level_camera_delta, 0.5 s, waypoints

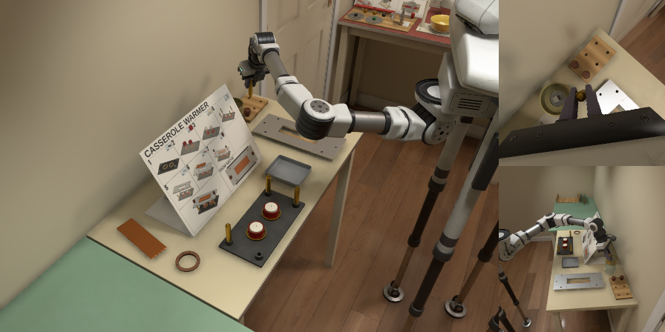R -9 820 1382, -20 90 40, 90 1 44, 15. Base. Camera 1011, -1 66 75, 100 1 0

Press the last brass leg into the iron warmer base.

R505490290500446500485 B500500500
